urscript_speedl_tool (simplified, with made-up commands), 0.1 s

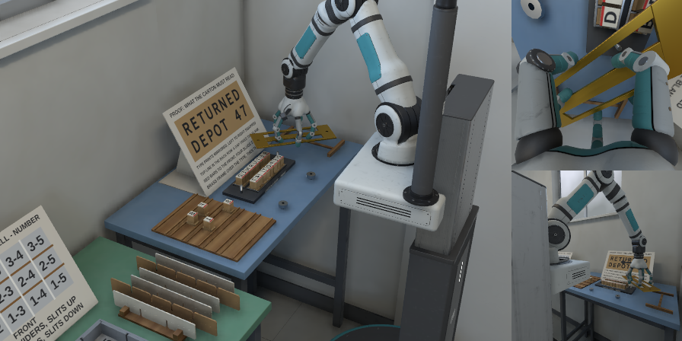R 118 1129 2114, 0 100 1, -24 -1 97, 110, tips 0 -56 147, 47 -18 146, 38 55 147, -37 55 147, -47 -18 146. Base. Camera 1220, 0 51 86, 100 1 0

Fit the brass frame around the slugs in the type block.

speedl(in_tool([0.140, -0.064, 0.000, -0.02, 0.02, -0.70]), a=5)
rq_move(102)
set_thumb([0.000, 0.000, 0.000])
set_index([0.000, 0.000, 0.000])
set_middle([0.000, 0.000, 0.000])
set_ring([0.000, 0.000, 0.000])
set_little([0.000, 0.000, 0.000])
set_base([0.000, 0.000, 0.00])
